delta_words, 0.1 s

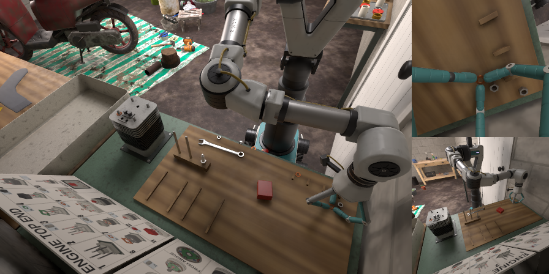R 312 675 247, 0 100 0, 100 0 9, 13, tips 0 -13 166, 11 6 167, -11 6 167. Base. Camera 662, -6 78 62, 100 7 0

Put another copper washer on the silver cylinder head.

R right 1 down 2 tipaway 0 close 13t500502499i495498498m505498498 B500500500
